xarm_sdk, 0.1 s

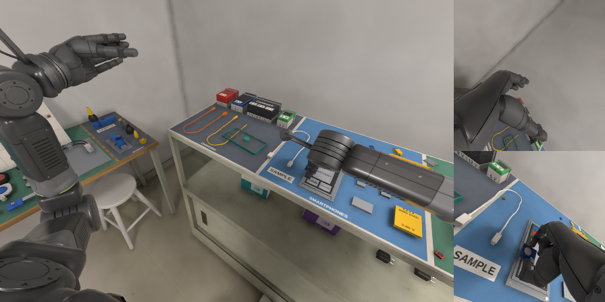R 554 -62 35, 14 3 -99, 95 -27 12, 15, tips 17 26 107, 17 67 108, 6 45 64, -10 42 57, -22 41 52. L 411 406 376, 80 -60 0, -59 -80 -4, 96, tips 15 12 123, 21 -106 124, 4 -106 125, -13 -107 122, -28 -104 102. Base. Head 22 40. Camera 71 33 466, 70 28 -65, 37 -93 0
right.set_servo_cartesian([553.8, -61.8, 35.3, 172.9, -3.8, 74.5])
right.set_gripper_position(135)
right.move_thumb(17.1, 25.7, 106.5)
right.move_index(17.5, 67.2, 108.4)
right.move_middle(6.2, 44.6, 64.2)
right.move_ring(-10.4, 42.5, 57.2)
right.move_little(-21.9, 41.4, 51.8)
left.set_servo_cartesian([411.3, 406.2, 376.0, -96.2, -87.4, -120.4])
left.set_gripper_position(850)
left.move_thumb(15.0, 12.0, 123.1)
left.move_index(21.1, -105.7, 124.2)
left.move_middle(4.0, -106.2, 125.3)
left.move_ring(-12.6, -106.9, 121.5)
left.move_little(-28.2, -104.4, 102.2)
base.move(0.0, 0.0, 0.0)
head.move(22.0, 40.5)

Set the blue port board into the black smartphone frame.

right.set_servo_cartesian([532.4, -73.8, 29.2, 177.5, -0.7, 73.9])
right.set_gripper_position(0)
right.move_thumb(16.9, 28.6, 105.0)
right.move_index(18.2, 62.1, 106.6)
right.move_middle(6.2, 44.7, 64.2)
right.move_ring(-10.5, 42.7, 57.1)
right.move_little(-21.3, 40.6, 52.3)
left.set_servo_cartesian([411.6, 406.7, 375.8, -96.3, -87.5, -120.2])
